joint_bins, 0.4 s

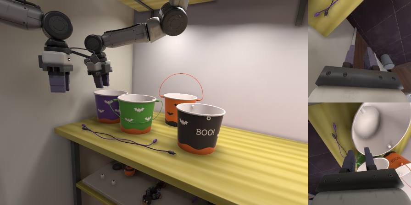R joints 35 5 -91 77 27 -81 31, 352 48 192, 16 -12 -98, 78 -60 20, 27. L joints -15 33 -57 117 4 -82 -24, 123 136 202, 0 1 -100, -100 -6 0, 27. Torso joints 698. Base. Camera -407 -73 275, 97 -15 -21, -15 -99 6

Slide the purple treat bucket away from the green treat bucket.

128 121 123 117 126 136 115 73 126 130 128 129 127 129 129 73 128 128 128 128
